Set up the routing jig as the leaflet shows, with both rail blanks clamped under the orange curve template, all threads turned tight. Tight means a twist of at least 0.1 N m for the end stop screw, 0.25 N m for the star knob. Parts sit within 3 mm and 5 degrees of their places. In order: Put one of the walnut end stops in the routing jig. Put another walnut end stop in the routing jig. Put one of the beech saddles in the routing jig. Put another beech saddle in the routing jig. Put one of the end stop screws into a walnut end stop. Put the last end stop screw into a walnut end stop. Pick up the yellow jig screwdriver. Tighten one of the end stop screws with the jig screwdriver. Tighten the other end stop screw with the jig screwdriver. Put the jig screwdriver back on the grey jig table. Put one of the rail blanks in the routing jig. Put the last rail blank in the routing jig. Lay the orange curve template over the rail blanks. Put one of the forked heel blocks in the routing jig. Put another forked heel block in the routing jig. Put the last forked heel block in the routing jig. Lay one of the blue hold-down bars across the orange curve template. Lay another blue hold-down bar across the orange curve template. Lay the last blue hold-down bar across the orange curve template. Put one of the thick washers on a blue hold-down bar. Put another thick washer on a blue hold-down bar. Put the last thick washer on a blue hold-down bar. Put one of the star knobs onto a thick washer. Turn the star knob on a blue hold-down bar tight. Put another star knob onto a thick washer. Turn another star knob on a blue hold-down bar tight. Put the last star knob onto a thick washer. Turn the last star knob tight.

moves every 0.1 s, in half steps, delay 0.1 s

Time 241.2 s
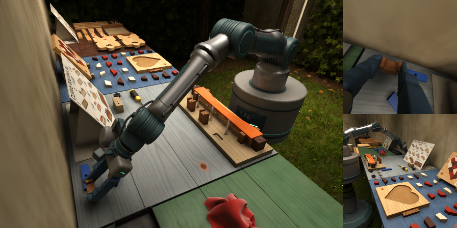C536 R445640344434573481460487591043e550551414

R592468552466558453490
R599478555465566447490
R603486558470572445500
R605490558473574446500
R605492558479578447500
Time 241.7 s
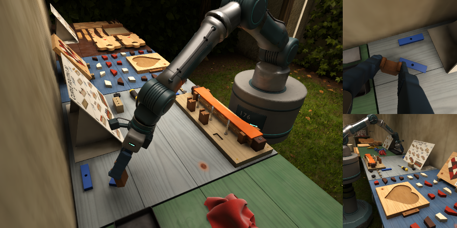C536 R468634356458590487514521597043e556531421

R605494558483580450500
R605494558489582451500
R605494558495582452500
R605492558501584453500
R605494558507584454500
